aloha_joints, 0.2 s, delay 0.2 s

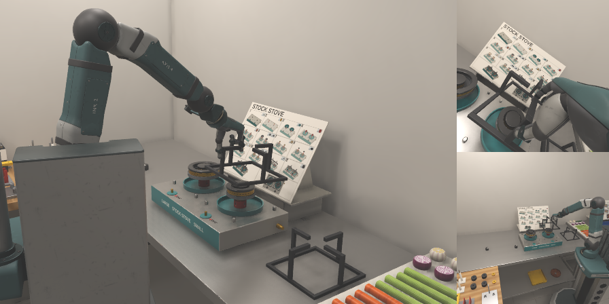R joints 65 4 123 7 13, 295 -456 279, 19 -9 -98, 24 -96 13, 42, tips 17 7 125, 16 85 125, 6 45 63. Torso joints 684. Base. Camera -1014 14 695, 90 -32 -29, -33 -94 1
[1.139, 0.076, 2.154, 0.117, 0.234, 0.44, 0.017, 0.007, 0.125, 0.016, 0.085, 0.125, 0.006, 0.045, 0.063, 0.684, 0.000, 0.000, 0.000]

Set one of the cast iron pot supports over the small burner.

[1.121, 0.105, 2.216, 0.026, 0.253, 0.28, 0.019, 0.043, 0.117, 0.019, 0.050, 0.118, 0.006, 0.045, 0.063, 0.685, 0.000, 0.000, 0.000]
